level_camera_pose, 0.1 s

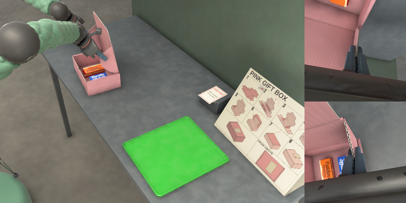R -231 887 1316, 55 80 25, 41 0 -91, 2. L -335 887 1520, 52 80 29, -50 1 87, 2. Base. Camera 1077, 0 66 75, 100 1 0
R442722579555580525541500409002 L416722630552580529450501587002 B500500500

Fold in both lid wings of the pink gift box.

R438726577566568531542501409000 L412726628563568536450501586000
